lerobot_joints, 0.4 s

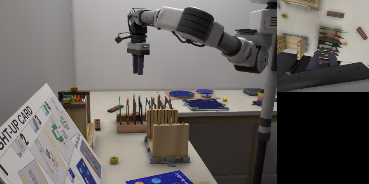R joints -57 108 79 111 69 93 83, 679 -18 263, 0 0 -100, 64 -77 0, 30. Torso joints 654. Base. Camera 455 1110 454, 19 -95 -24, -98 -19 1
{"j1.pos": -56.7, "j2.pos": 108.5, "j3.pos": 79.1, "j4.pos": 111.2, "j5.pos": 69.0, "j6.pos": 93.1, "j7.pos": 83.0, "grip.pos": 27, "t1.pos": 654.2, "forward.pos": 0.0, "left.pos": 0.0, "turn_left.pos": 0.0}

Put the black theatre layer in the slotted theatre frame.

{"j1.pos": -53.2, "j2.pos": 109.7, "j3.pos": 83.2, "j4.pos": 110.4, "j5.pos": 69.6, "j6.pos": 89.1, "j7.pos": 64.3, "grip.pos": 17, "t1.pos": 654.2, "forward.pos": 0.0, "left.pos": 0.0, "turn_left.pos": 0.0}
